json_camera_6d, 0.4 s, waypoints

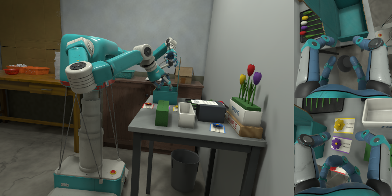R 87 -49 938, 50 70 50, -61 70 -37, 9, tips 0 -40 123, 40 0 123, 0 -18 80, -40 0 123. L 175 -244 1351, -5 84 -53, -90 -27 -35, 51, tips 0 34 124, 31 0 123, 0 -31 123, -31 0 123. Base. Camera 1043, 6 -98 -21
{"right": {"position": [0.087, -0.049, 0.938], "rotation": [0.611, 0.124, -0.782, -0.613, 0.699, -0.368], "gripper": 0.009, "thumb": [0.000, -0.040, 0.123], "index": [0.040, 0.000, 0.123], "middle": [0.000, -0.018, 0.080], "ring": [-0.040, 0.000, 0.123]}, "left": {"position": [0.175, -0.244, 1.351], "rotation": [0.441, -0.462, -0.769, -0.896, -0.271, -0.351], "gripper": 0.051, "thumb": [0.000, 0.034, 0.124], "index": [0.031, 0.000, 0.123], "middle": [0.000, -0.031, 0.123], "ring": [-0.031, 0.000, 0.123]}, "base": [0.000, 0.000, 0.000]}

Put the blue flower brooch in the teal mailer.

{"right": {"position": [0.139, -0.008, 0.998], "rotation": [0.414, 0.206, -0.887, -0.739, 0.645, -0.195], "gripper": 0.009, "thumb": [0.000, -0.040, 0.124], "index": [0.041, 0.000, 0.123], "middle": [0.000, -0.017, 0.079], "ring": [-0.041, 0.000, 0.123]}, "left": {"position": [0.219, -0.255, 1.362], "rotation": [0.595, -0.270, -0.757, -0.804, -0.223, -0.552], "gripper": 0.044, "thumb": [0.000, 0.031, 0.124], "index": [0.030, 0.000, 0.123], "middle": [0.000, -0.030, 0.123], "ring": [-0.030, 0.000, 0.123]}, "base": [0.000, 0.000, 0.000]}
